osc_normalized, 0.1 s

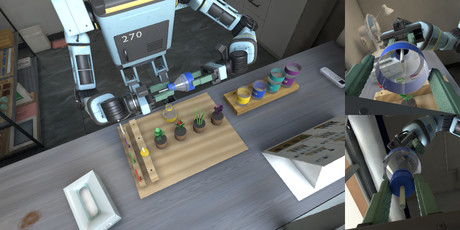R 468 -27 290, 1 100 1, -100 1 0, 32. L 468 63 289, 0 -100 -2, -86 1 -50, 78. Base. Camera 960 -186 841, -56 18 -81, 40 91 -7

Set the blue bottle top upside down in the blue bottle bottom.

[0.000, 0.000, 0.000, 0.000, 0.000, 0.000, 0.49, 0.000, -0.005, 0.000, 0.000, -0.003, -0.002, -0.38, 0.000, 0.000, 0.000]
